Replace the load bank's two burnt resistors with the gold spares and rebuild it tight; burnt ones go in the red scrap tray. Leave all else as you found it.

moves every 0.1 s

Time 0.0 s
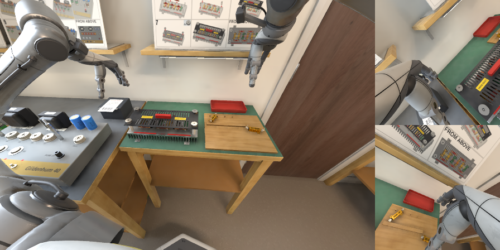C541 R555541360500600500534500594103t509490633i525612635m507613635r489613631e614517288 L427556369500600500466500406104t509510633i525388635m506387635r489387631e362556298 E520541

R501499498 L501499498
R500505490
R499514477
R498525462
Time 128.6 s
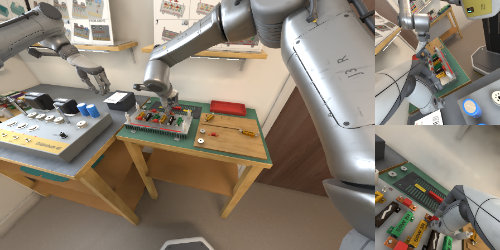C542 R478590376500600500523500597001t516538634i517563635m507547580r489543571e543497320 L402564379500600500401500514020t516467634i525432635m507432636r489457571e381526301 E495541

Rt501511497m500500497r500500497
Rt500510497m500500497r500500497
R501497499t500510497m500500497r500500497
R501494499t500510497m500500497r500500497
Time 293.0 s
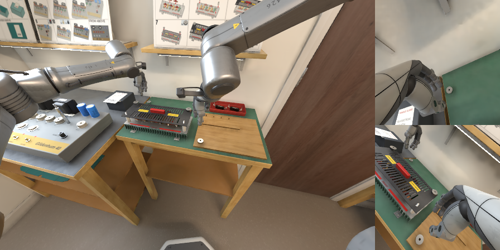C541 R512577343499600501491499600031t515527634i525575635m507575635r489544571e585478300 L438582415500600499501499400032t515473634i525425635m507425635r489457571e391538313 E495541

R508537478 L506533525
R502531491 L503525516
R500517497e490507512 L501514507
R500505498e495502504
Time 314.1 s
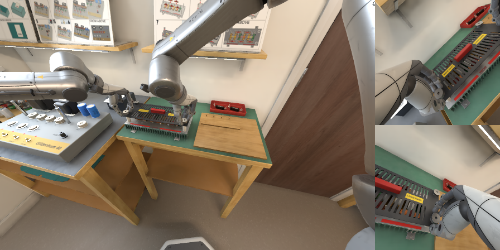C541 R497582351500600499542501591028t515529634i526574636m506574636r489546560e554480308 L430582367499600500464500407026t515470634i525428636m507428635r489454560e363520276 E495541

R502499499501440501500t500499500i500499500r500498505 L503499500500446500500
R502499498501441501500r500497507e564516506 L503499500501443501500i500499500r500502504
R503500499500442501500t500502500i500498500m500497500r500498509 L502500500501441501500t500500501i500503500m500501500r500503510
R502501499500447501500t501505500i500495500m500494500 L501501500500441501500t500497501i500506500m500505500e539490543
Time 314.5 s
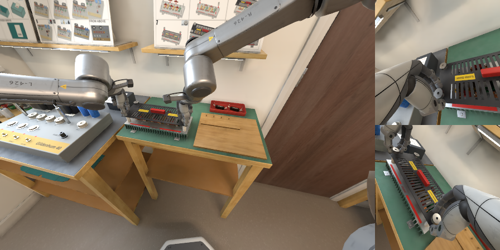C541 R497582350501600499462502593027t515529634i526573636m506573636r489543568e578485310 L430582367501600500540500409026t515470634i526428636m506428635r489456565e370518287 E495541

R502501500501455502500i500494500m500494500 L501501500499445502500i500506499
R501499500501472502500t501504500i500494500m500499499 L501500499499464502500t501495500i500501499m500502500
Rt501504500i500499500 L501500498499485502500t500499500i500502500
Rt500505499i499496499m500496499 Lt500494498i499505499m500504498
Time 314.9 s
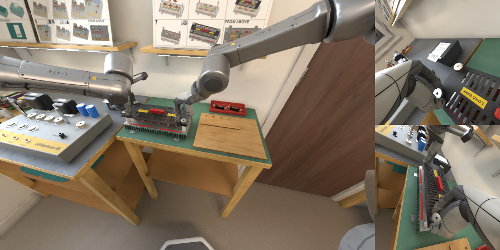C542 R497583350500600499428501570020t516533634i526569636m506570635r489543571e591495313 L430583367500600500581500441020t516467635i526432635m507429636r489457571e380515297 E495541

Rt501511497i498493498m500492498r500500497 Lt501488496i499508498m500508497r500500497
Rt501511496i499492497 L500499498t501485495i498510497m500509497
Rt501512496i499492497m500493497r500500497 Lt501484495i498510497r500500497
R500499498500509500500t501511497i499494498m500494498r500500497 L500499498500512500500t501484495r500500497
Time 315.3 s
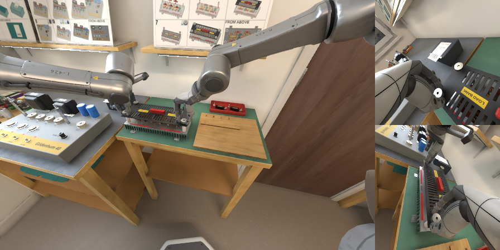C542 R497583350500600499428501569018t516534634i526568635m506568635r489543568e591496313 L430583367500600500581500442017t516466634i526433635m507431635r489457568e381515297 E495541

R500499497500525500500t501511497r500500497e469473491 L500499498500535500500t501485495r500500497
R499499497500540499500t501511497r500500497 L499499497500552499500t501485495r500500497e465509466
R499499497501550499500t501512496i499493498m500493497r500501497 L499499497500558499500t501485495m500508497r500499497
R499499498501555499500t501513496i499492498m500491497r500501497 L499499498500558499500t501485496r500499497
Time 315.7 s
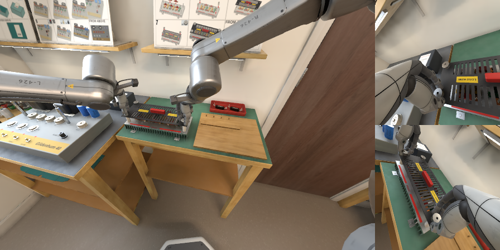C541 R497583350500600498460501592018t516534634i526568635m506569636r489543565e575483309 L430583366499600500542500409017t516465634i526433636m507431635r489457564e369518286 E495541

R499499498501557499500t501514495i498491497m500490496r500501497e434486495 L499499498500558499500t501485496e476507468
R500499499500559499500t501514495r500501498 L499499499501555499500t501485496r500499498
R500499499500559499500t501514495e440502500 L500499499501549499500t501485495
R500499499500559499500t501514495r500502499 L500499500500544499500t501485495r500499499
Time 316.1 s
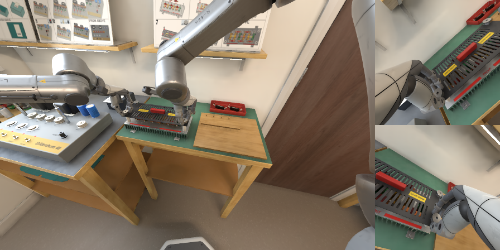C541 R497583351499600499549501587017t516534633i526568635m507568635r489545561e551480308 L430583366499600500457500410017t516466634i526433636m507431635r489455561e363519276 E495541

R500498498500559499500t501515496 L500499500500541499500t501485495r500498499
R500499498500558500500t501515496 L500499500499542499500t501485495
R500499498500557500500t501515496e471523513 L500499500499545500500t501485495
R500498498499545500500t500507498i499495499m500495499 L501498500500538499500t500492498i499505499m500504499
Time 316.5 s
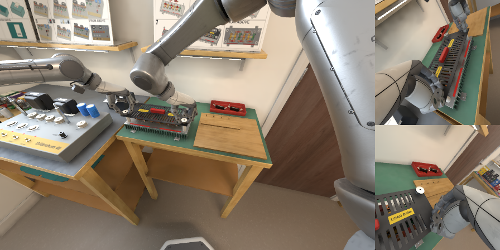C541 R496583351499600501597500523017t516534634i526568635m507568635r489546560e536486311 L429583367499600500413499450017t516466634i526433636m507432635r489453560e364522280 E495541

R500498498499524500500t500500499i500499500m500499500 L501498499500521499500t500500501i500501500m500501500r500501500
R501497498500495500500t500499500i500500499m500500499 L501497499499497500500t500501500i500499500m500499500
R501496497500467500500t500499500i500500499m500500499 L501497499499472500500m500499500
R501496497500448500500t500499500i500501500m500501500e518481489 L501497498500458500500t500500499i500499499m500499499e495481481
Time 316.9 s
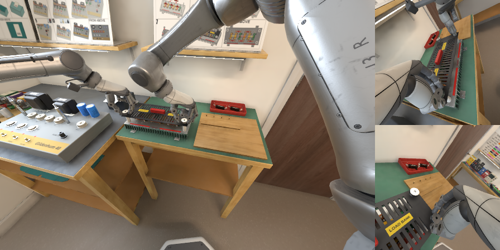C542 R497582350500600500598500522021t516532634i526570635m507570635r489546560e537486311 L429582367500600500413500451021t516468634i526431636m507430636r489454560e364523280 E495541

R501497498500442500500m500501500e527480489 L502497497500456500500t500501500m500498500
R501498499500441500500t500498500i499502500m500503500 L502498498500458500500t499503500i499497500m500496500
R501500500500441500500 L503500499501458500500i499497500m500496500
R501500499500441501500e551495499 L502500499501454500500i499497500m500498500
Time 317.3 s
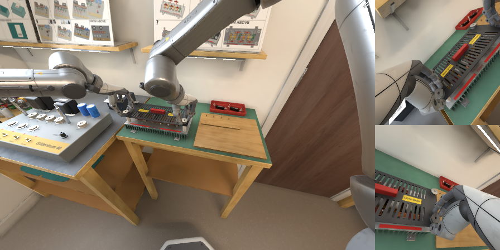C541 R497582351500600500559500581024t515531634i526572636m507572635r489546560e550480308 L429582367500600499449499414026t515470634i526428636m507427635r489454560e363517276 E495541

R501499498500441501500t500499500r500499503 L503499499501448500500t500501500m500501500r500501504
R502499498500441501500t500498500r500498506 L503499499500444501500t500501500r500503507
R503500499500442501500r500498507e565522508 L503500500500442501500r500503507e528493537
R503501500500446501500t500502501i500496500r500498508 L502501501500441501500t501497500i500504500m500503500r500501507
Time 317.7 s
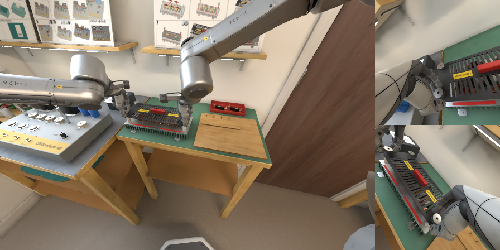C541 R497582350501600499470501595027t515529634i525573635m507574636r489544566e575483309 L430582366501600500531499405028t515471634i525426635m507427635r489457567e369516285 E495541

R502501500500451501500i500495500 L501500501500441502500t501496500i500505500m500505500e543489543
R502500501501465501500t501504501i500495500 L501500499500454502500t501496500i500505500m500505500
R502500501501482502500t501505500i500494500 L501499498500476502500t501496500i500505500m500506500
Rt500501500i500499500m500499500 L500499497t500501500i500505500m500501499
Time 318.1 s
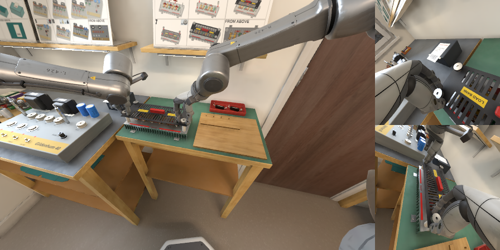C542 R497583350501600500428500569022t516532635i526569636m507573636r489543572e590494312 L430582367500600501581500441020t516467634i525431636m507430636r489457571e381513296 E495541

Rt501507498i499496499m500496499r500500499 Lt500498499i500502499m500503498
Rt501514496i499493498m500494498r500500497 Lt501491497i499504498m499506497r500500498
Rt501515495i499492497m500494498 Lt501484496i499508497m499509497r500500497
R500499499500503500500t501512497i499493498m500497499r500500497 L501499499499504500500t501484496r500500497
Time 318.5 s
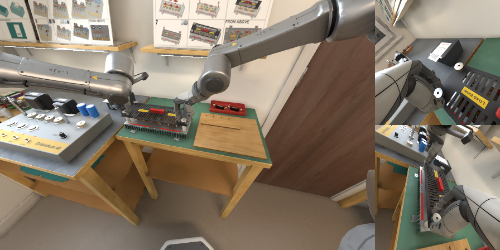C541 R497583350500600500427500569018t516534634i526568636m507570635r489543569e591495312 L430583367500600501581501441018t516466633i526432635m506431635r489457569e382513297 E495541

R500499499499517500500t501511497r500500497 L501499499499523500500t501486496i498509497m500509497r500500497
R500499499500533500500t501511497r500500497 L500500498499544500500t500492497i498506498m500507497r500500497e469508473
R499499498500546499500t501511497r500500497 L499499497500556499500t500491497i499506498r500500497
R499499499500553499500t501511496m500496498r500501497e436471491 L499500497500558499500t500488496i499507498m500507497r500499497
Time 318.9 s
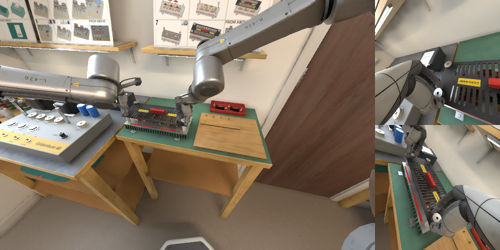C541 R497583350499600499460501592018t516535634i526568636m507571635r489543565e579485310 L430583367499600499542500409018t516466633i526432635m506432635r489457565e372516288 E495541

R499499499501557499500t501513496i498492497m499494498r500501497 L500500498500558499500t500487496i499509497m500508497r500499497
R500499499501559499500t501514496i498492497m499493498r500501497 L500499498501557499500t500486496r500499497e480506472
R501499499500559499500t501515495i498491497r500501498 L500499499501552499500t500486496m500509497
R502499499500559499500t501515495e444506502 L500499499500546499500t500486496r500499498
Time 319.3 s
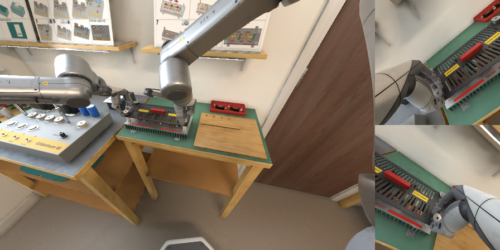C541 R497583351499600500540501592017t516535634i526568635m506571635r489545562e554479308 L430583366499600500465500406017t516465633i526432635m506432635r489455562e364518276 E495541

R502499499500558499500t501515495r500501499 L500499500500542499500t500486496
R501499498500558499500t501515495r500502499 L500499500500541499500t500486496i498508498r500498499
R501499498499558500500t501515495e468523513 L500499500499542499500t500486496
R501499498499554500500t500511497i499493498m500495498 L501499499499542499500t500489497i499506499m500506498
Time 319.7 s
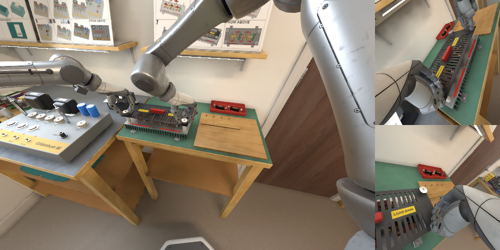C541 R496583351499600501594500533017t516535634i526568636m506570635r489547560e537485310 L429583367499600501418500442017t516466634i526432635m506432635r489453560e364520279 E495541

R501499498499535500500t500504499i499497499m500498499r500499500 L502498499500530499500t500496499i500502499m500502499r500501500
R501498497499511500500t500499500i499500500m500501500 L502497499500510499500t500500499i500500499m500499500
R501497496500480500500i500501500 L501497498499483500500t500501500i500499500
R501497496500456500500t500499500i500501500m500501500e514483489 L501497498499464501500i500499500m500499500e497482484
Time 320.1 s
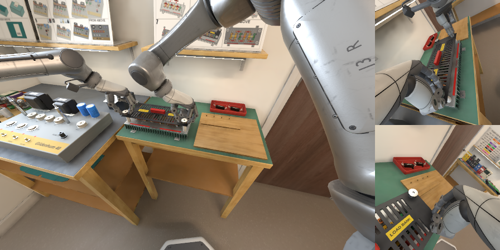C542 R496583351500600501599500513021t516533634i526570636m506572635r489546560e535487311 L429583366500600501410500456020t516468634i527431635m506431635r489454560e365522280 E495541

R502497496500443500500m500501500e524479488 L502497497500457501500i500499500m500499500
R502498498499441501500t500497500i499502500m500503500e533482491 L503497498500458500500t500502500i500498500m500497500
R501499500499440501500i499502499m500502500 L503499499500458499500i500498500
R500499500500440500500 L502500499501457500500
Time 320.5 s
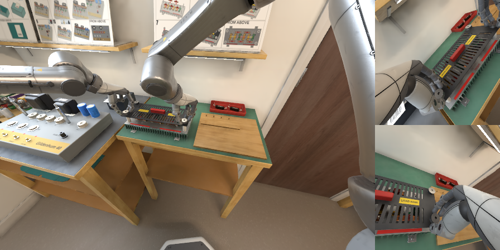C541 R497582351500600500560501580025t515531634i526572636m506574635r489546560e548480308 L430582367500600499450499413025t515469634i527428635m507428636r489454560e364515276 E495541

R501499498500440500500t500498500m500499500r500499503e555499501 L502500499501452500500t500502500i499500500r500502505
R502500498500440501500t500498500r500499506 L502499499501446500500i499500500r500501506
R502500498500441501500r500498507e566516507 L503499500500443501500t500502500i499499500r500501506
R503501499500443501500t500501500i500499500r500499508 L503500500500442501500t500500501i500501500m500502500r500501507
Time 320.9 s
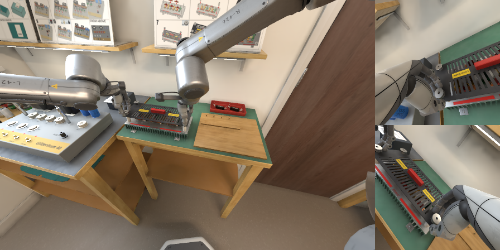C541 R497582351501600499481501598027t515529634i526573635m506573635r489544566e571481309 L430582367501600500521500402027t515471634i526428635m507427636r489456566e369514282 E495541

R502501499500448501500t501504500i500496500m501496500 L502501500500441501500t500497501i500504500m500505500e541489543
R502501500500456502500 L501501500500444502500t501496500m500505500
R501499500500473502500t501504500i500496500m500499500 L501500499499464502500t501495500i500505500m500501500
R501499500501489502500t500503500i500496500m500501500 L501499498499485502500t501495500i500505500
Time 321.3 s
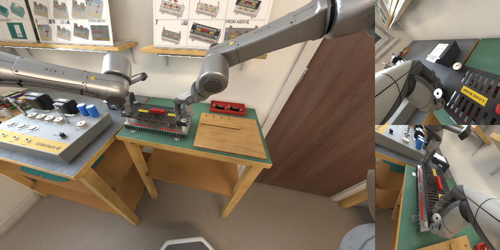C542 R497583350501600499429501571021t516533634i526570635m507571635r489544571e589494312 L430583367500600500580500439021t516468634i526432635m506430636r489457571e381511295 E495541

R499498498501497501500t500501500i500499500m500499500 Lt500501500i500502500
Rt500508498i499497499m500495499r500500498 Lt500495498i499503499m500506498r500500499
Rt501514496i499494498m499492498r500500497 Lt501489496i498506498m500508497r500500497
R500500499500503500500t501510497i499495498m500495498r500500497 L501500498500504500500t502483495i498509497m500509497
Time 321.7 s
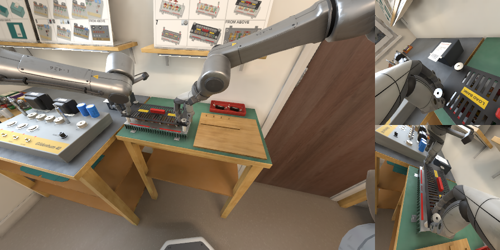C541 R497583350500600500428500569018t516534634i526568635m507569635r489544570e591495313 L430583367500600500581500442018t516466634i526432636m507431635r489457570e383510297 E495541

R500500498500516500500t501511497i499494499m500494499r500500497 L500499498500523500500t501487496i499507497m500507497r500500497e483504486
R499499498500532500500t501511497r500500497e460468489 L500499498499545500500t501489497i499507498r500500497
R499499498500546500500t501512497m500494498r500500497 L499499497500556499500t500490497i499506498m500506498r500500497
R499499498500553499500t501513496i499493498m499493497r500500497 L499499498500558499500t501489497i498507498m500507498r500500497e464513463
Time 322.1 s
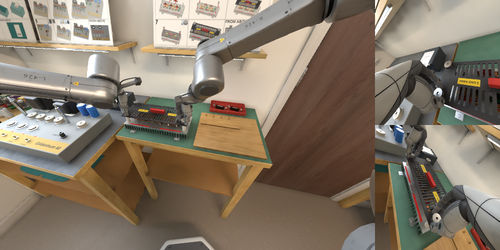C541 R497583350499600499459501591018t516534634i526568636m507569636r489544566e578484309 L430583367499600499542500409018t516465634i526432635m507431635r489457566e373513287 E495541

R499499499500557499500t501515495i499492497m499492496r500501497 L499500498500558499500t501487496i498508497m500508497r500499497
R499499499501559499500t501516495r500501497e431489496 L500500499500557499500t501485495i498509497r500499497
R500499499501560499500t501515495m500492497r500501497 L500499499501552499500t501485496m500508497r500499497
R500499498500559499500t501516495e443506502 L500499499501546499500t501485496r500499498
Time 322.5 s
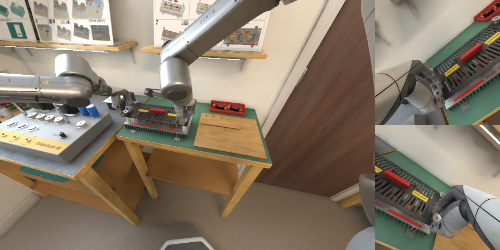C541 R497583351499600500529501596017t516535634i526568635m506569635r489545562e553479307 L430583366499600499473499404017t516466634i525432635m507431635r489456563e364516276 E495541

R500499499500559499500t501515495r500501499 L500499500500541499500t501485495r500499499
R500499499500558499500t501515495r500502499 L500499500499539499500t501485495r500498499
R501499499500558500500t501515495e468523512 L500500500499542499500t501485495
R501499499499553500500t500511497i499494498m500494498 L501499500500542499500t500489497i499507498m500506498
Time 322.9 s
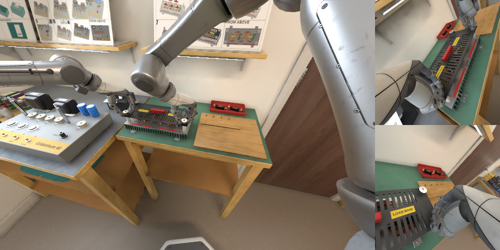C541 R496583351499600501595500533017t516535634i526568635m507569635r489547560e537485310 L429583367499600500419500441017t516465634i525432635m507432635r489454560e365518279 E495541

R500498498499535500500t500504499i499498499m500498499r500499500 L501498499500529499500t500496499i500502499m500502499r500501500
R500498498500510500500t500499500i499500500m500501500 L502497499500509500500t500501500i500499500m500499500r500501501
R501497497500479500500i500501500 L501497499499484501500e500490495
R501496497500455500500t500499500m500500499 L501497498499465500500i499499500m500499500
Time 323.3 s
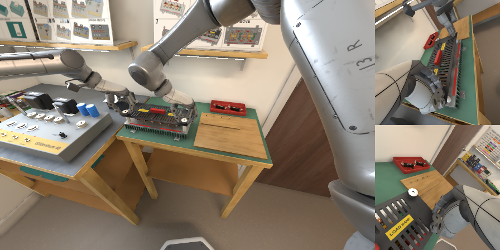C542 R496583350500600500599500513020t516534634i526570635m507571635r489546560e535487311 L429583366499600500411500455021t516467634i526430635m507430635r489454561e365520280 E495541

R502497497500443500500t500499500m500501500e524479488 L501497498500458500500t500501500m500499500
R501498498500440501500t500497500i500501500m500503500 L502498498501459500500t500503500i500498500m500497500
R501499499500440500500i500502500m500503500e540486493 L503499499501460500500
R501499500500439500500m500501500 L503500499501457500500i500498500
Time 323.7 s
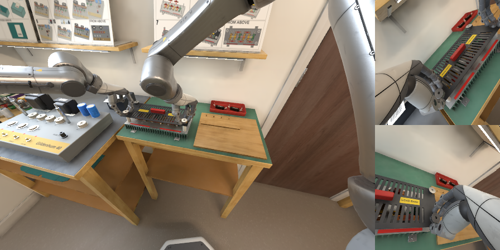C541 R497582351500600499560501580025t515531634i527573636m507573635r489546560e547479307 L430582367500600500451500413026t515470634i526428635m507427635r489454561e365514275 E495541

R501499499500440500500t500499500r500499502e555498501 L502500499500452500500t500501500i500499500r500501503
R502499499500440501500t500498500i499500500r500499506 L502499499500447500500t500501500r500501506
R502499498501440501500r500499507e565515506 L503499500501443501500t500502500r500501506e525491531
R502501498501442501500t500501500i499497500m500498500r500499509 L503500500501442502500t500499500i500502500m500502500r500501507
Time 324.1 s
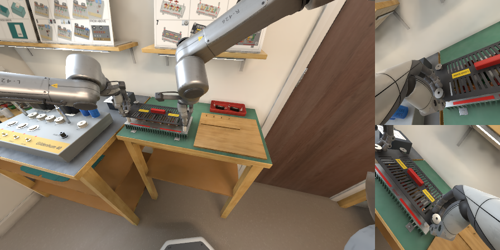C541 R497582351501600499481501598027t515529634i526573636m507573635r489545566e571481308 L430582367501600500521499402028t515471634i526427635m507427636r489456567e370512282 E495541

R502501499500447501500t501503501i500494500m500495500r500499506 L502501500500441502500t501496500i500505500m500505500e542486542
R502500500500456502500m500495500 L501501500499445501500m500505500
R501499500501473502500t501504500i500494500m500501500 L501500499500464502500t501497501i500505500m500501500
R500499498501488502500t501505500i500499500m500502500 Lt500502500i500505500
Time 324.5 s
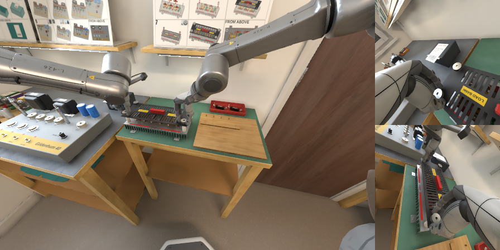C542 R497583350501600499430501571021t515532635i526569636m507569635r489544572e589493312 L430583367500600501580500440021t516468634i526432636m507430636r489456571e383508295 E495541

Rt500505499i499497499m500497499 L499499497499497501500i500503500
Rt501511497i499493498m500493498r500500497 Lt500494498i499503498m500505498r500500499
Rt501516495i498490497m500490497 Lt501486496i498506497m500508497r500500497
Rt501517494i498490497r500500497 Lt502482495i498509497m500509496r500500497
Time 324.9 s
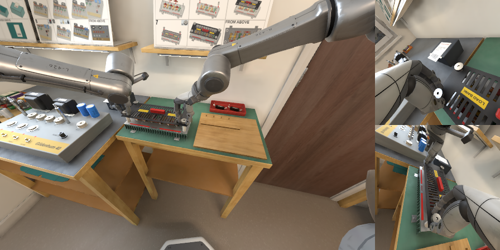C542 R497583350500600499428500569018t516534634i526568636m507569635r489544569e591494312 L430583367500600500581500442018t516466633i526432635m507431635r489456570e384508296 E495541

R500499498500502500500t501518494i498490497m500491497r500500497 L501499498500504500500t501489497i499507498m500506498r500500497
R500499498500516500500t501517495r500500497 L500499498500523500500t500490498r500500497
R500499498500532500500t501517495r500500497e458466488 L500499498500544500500t500491498r500500497e468509473
R499499497501546499500t501517495r500500497 L499499497500556499500t500489497r500500497
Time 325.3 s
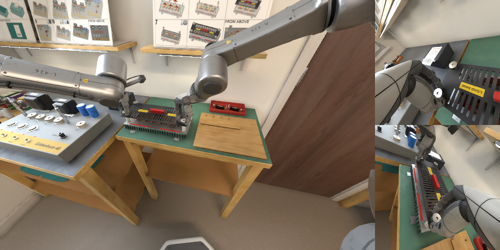C542 R496583350499600499439501579017t516534634i526568636m507569635r489544566e583487310 L430583366499600500567500426018t516466634i526433635m507431635r489456566e377509290 E495541

R499499498501553499500t501517495r500501497 L499500497500559499500t501487496m499507497r500499497
R499499499501557499500t501516495r500501497e432481494 L499500498500559499500t501486496i498508498m499508497r500499497e470512467
R500499499500559499500t501516495m499490496 L500499498500556499500t501485496i498509498r500499497
R500499499500559499500t501516495r500501498e437499499 L500499499500550499500t501485495m500508497r500499498
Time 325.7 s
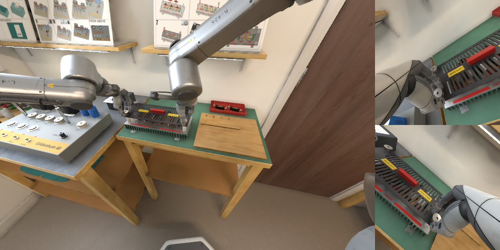C541 R497583351499600499519501598017t516535634i526568636m507569636r489545562e559478307 L430583366499600499482499402017t516465634i526432636m506431635r489455562e366513277 E495541

R500499499500559499500t501516495 L500500500501545499500t500486496i499510497
R501499498500559499500t501516495r499501499 L500500500500540499500t500485495i499509497r500498499
R501499498500559499500t501516495r499501499e459519509 L500500500500539500500t500485495
R500499498500559499500t501516495 L500500500500541500500t500485495
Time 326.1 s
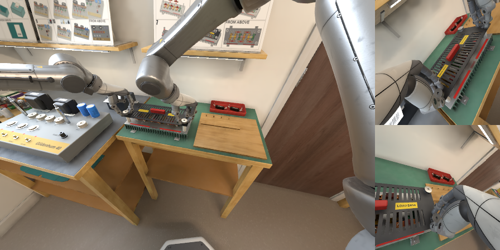C541 R497583351499600500580501560017t516535634i526568636m506568635r489546561e539482308 L430583367499600500435500424017t516466634i526433635m506432635r489453561e365514277 E495541

R500499498500554500500t500512497i499492498m500494498e482529520 L500499499500541499500t500488497i499506498m500505498
R500498498499535500500t500504499i500497499m500498499 L501498499499528499500t500496499i499502499m500502499
R501497498499510500500t500499500i499500500m500500499r500499501 L502498499499509499500t500501500i500501500m499500500
R501497497500480500500i499501500m500501500 L501497499499484500500i500499500m500499500
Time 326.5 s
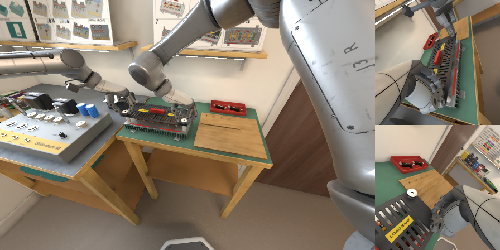C542 R496583350500600500600500503019t516534634i527569636m506570635r488546560e535489312 L429583366500600501408500460019t516467634i526432635m506431635r489453560e366519281 E495541

R501497497500456500500t500499500 L501497498499465501500t500501500m500499500e500480486
R501497497500443501500t500499500i500500499m500501500 L501497498500459501500i500499500m500499500
R501498499500440501500t500497500i500501499m500503500 L503498498501460500500t500503500i499498500m500497500
R501498500500441500500t499495500i500503499m500505500r501499503 L503499499501461499500
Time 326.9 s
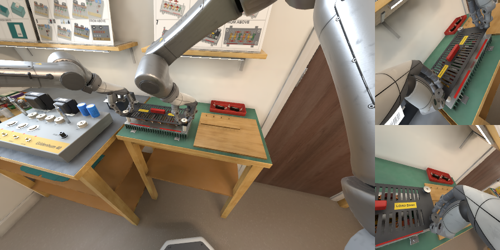C541 R497582351499600500574501567023t516532634i526572636m506571635r488545561e545482310 L429582367499600500440499420023t515468634i527429636m506429635r489453560e366512276 E495541

R501499500500441500500i499503499m500503500r501499506e547493498 L502500499500459500500
R501499499500440500500i500501500r500499506 L502500499500453500500t500502500i500498500r500502505
R502499498500440501500m501499500r500499506 L503499499501447501500i500499500
R503500499500441501500i500499500r500499504e565517506 L503500500501443501500r500501506e525492530
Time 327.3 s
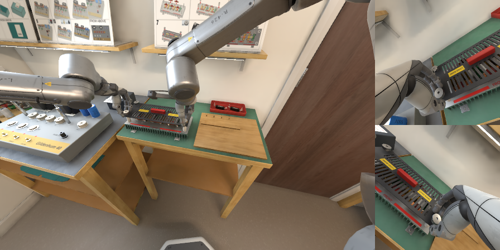C541 R497582350500600499500501600029t515528634i526574635m506574635r489544568e567482310 L430582366500600499501499400028t515471634i526427636m506427635r489455564e368511279 E495541

R503501499500443501500t500503500i500499500m500498500r500500503 L502500501500442501500t500499501i500503500m501502500r500502507
R502501499501448501500t501505500i500495500m500495500r500500502 L501501500500441501500t501496501i500506500m501505500e543486541
R502500500501457502500t501505500m500495500 L501501499500445502500i500506500
R501499501501473502500t501505500i500495500m500500499 L501500499500464502500t501494500i500506500m500505500
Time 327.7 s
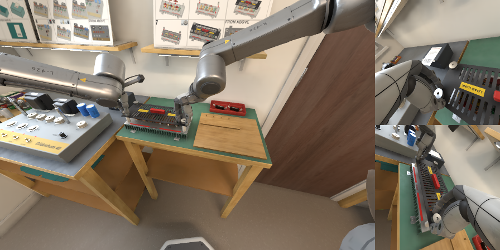C541 R497583350501600499435501576022t516532634i526570635m507571636r489543571e588493312 L430583367501600501573500431022t515469635i526431636m507430636r489457571e382505292 E495541

Rt501504500i500495500m500501499 L501500498499485502500t500498499i499502499m500501499
Rt500503499i499498499m500497499 Lt501492498i499504498m499504498r500500499
Rt501510497i499496499m500493499r500500498 Lt501486495i498508497m499508496r500500497
Rt502517495i499494498m500491498r500500497 Lt501483495i498510497m499510497
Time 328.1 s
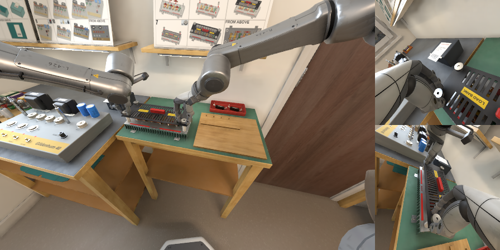C541 R497583351500600500428500569019t516533635i526568635m507569635r489543571e592496313 L430583367500600501581501442018t516466634i526432635m506431635r489457570e386505295 E495541

Rt502518494i499493498r500500497 Lt501484495m500509497r500500497
R500500498499509500500t501512496i499496498m499495498r500500497 L500499498499512500500t501484495i498510497m500508497r500500497
R500500498499525500500t501512496r500500497 L500500498499534499500t501484495r500500497e474507480
R499499497500540499500t501511497r500500497 L499500497500552499500t501485495r500500497
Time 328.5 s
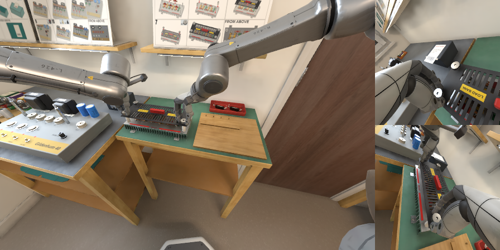C542 R496583350499600499439501579018t516534634i526568635m506569635r489543567e587492312 L430583367499600499568500426017t516465634i526433635m506431635r489457566e381506291 E495541

R499499498501550499500t501512497i499494499m500494498r500501497e440466490 L498500497500559499500t501484495r500499497
R499499499501556499500t501513496m500492497r500501497 L499500498500559499500t500485495r500499497
R499499499501559499500t501514496i499492498m500491497r500501497e432484496 L499500498500557499500t500484495e475509471
R500499499500559499500t501515495r500501497 L499500498500553499500t500484495r500499498
